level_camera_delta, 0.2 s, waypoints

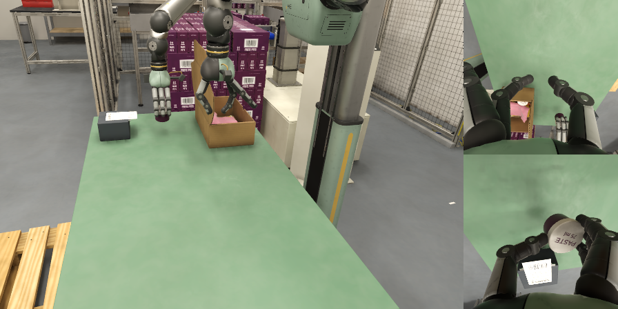R -253 483 1239, 2 99 -10, 25 -10 -96, 53, tips 0 4 132, 23 63 145, 0 74 144, -23 65 146. L -28 347 906, 1 100 -1, -97 1 -25, 24, tips 0 22 145, 23 -103 129, 0 -20 147, -23 -102 129. Base. Camera 587, 2 48 88, 100 -4 0

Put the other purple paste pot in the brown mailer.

R500497499500500500485t500517484i501481502m500488503r499482503 L500500500500500500499t500500500i500500500m500500500r500500500 B500500500
